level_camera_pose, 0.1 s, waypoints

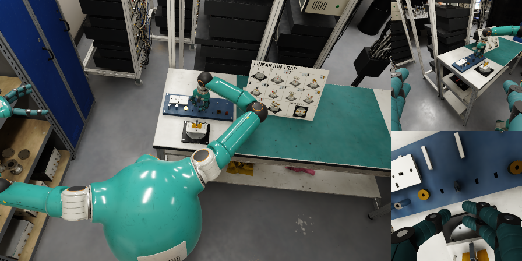R 78 1164 944, -7 99 11, 94 10 -33, 15, tips 0 -17 145, 12 15 147, -12 15 146. L -562 822 667, 71 34 61, 66 -2 -75, 126, tips 0 75 145, 12 -74 147, -12 -74 147. Base. Camera 1272, 4 83 56, 100 -5 0
R520791486493599511594510467015t500500500i500500500m500500500 L359705417571534561566498425126t500500500i500500500m500500500 B500500500

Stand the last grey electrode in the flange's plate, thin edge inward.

R520794491500598520586511449015 L359705417571534562566498425126
